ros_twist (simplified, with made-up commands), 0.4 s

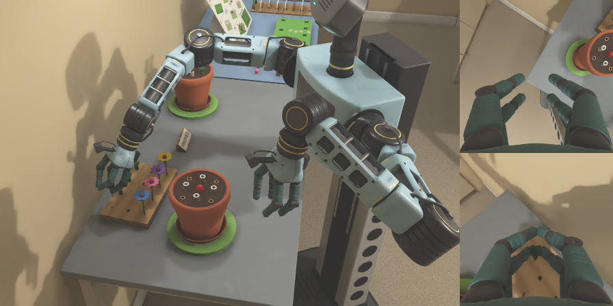R 675 -132 122, 56 15 -82, 26 -97 0, 0, tips 19 -5 131, 19 8 131, -19 11 131, -19 -13 131. L 361 272 330, 26 -1 -97, -1 -100 0, 35, tips 19 26 131, 19 -26 131, -19 -26 131, -19 26 131. Base. Camera 686 914 1038, -27 -73 -63, -94 34 0

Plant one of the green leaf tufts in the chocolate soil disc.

right_twist: {linear: {x: -0.130, y: 0.120, z: 0.136}, angular: {x: 0.00, y: 0.00, z: 0.00}}
right_gripper: {position: 0.000}
right_thumb: {thumb_x: 0.000, thumb_y: 0.000, thumb_z: 0.000}
right_index: {index_x: 0.000, index_y: 0.000, index_z: 0.000}
right_middle: {middle_x: 0.000, middle_y: 0.000, middle_z: 0.000}
right_ring: {ring_x: 0.000, ring_y: 0.000, ring_z: 0.000}
left_twist: {linear: {x: 0.000, y: 0.000, z: 0.000}, angular: {x: 0.00, y: 0.00, z: 0.00}}
left_gripper: {position: 0.036}
left_thumb: {thumb_x: 0.000, thumb_y: 0.000, thumb_z: 0.000}
left_index: {index_x: 0.000, index_y: 0.000, index_z: 0.000}
left_middle: {middle_x: 0.000, middle_y: 0.000, middle_z: 0.000}
left_ring: {ring_x: 0.000, ring_y: 0.000, ring_z: 0.000}
cmd_vel: {linear: {x: 0.000, y: 0.000}, angular: {z: 0.000}}
